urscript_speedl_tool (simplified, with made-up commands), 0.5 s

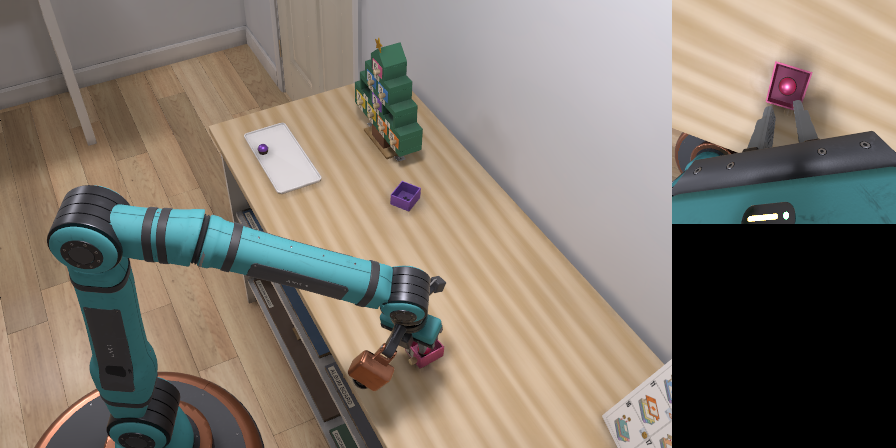R 122 1257 891, 13 97 21, 86 -1 -50, 27. Base. Camera 1322, -2 71 70, 100 3 0

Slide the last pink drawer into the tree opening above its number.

speedl(in_tool([-0.038, -0.002, -0.003, -0.23, 0.16, 0.69]), a=5)
rq_move(193)
set_base([0.000, 0.000, 0.000])
